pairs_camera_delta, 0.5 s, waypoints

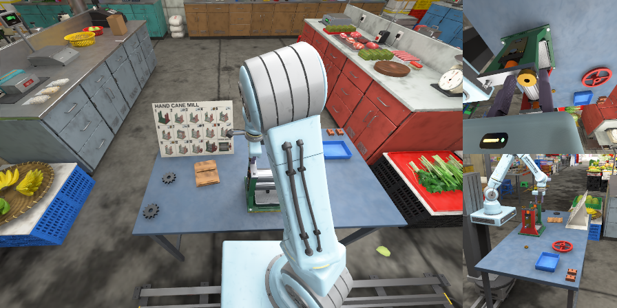R 84 -7 707, 1 65 76, 0 -76 65, 40. Base. Head 0 49. Camera 779, 0 -65 -76

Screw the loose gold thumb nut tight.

position x=-6 y=+0 z=+0 rotation rx=-0.3 ry=-10.7 rz=-12.5 | base forward=+0 left=+0 turn_left=+0.0
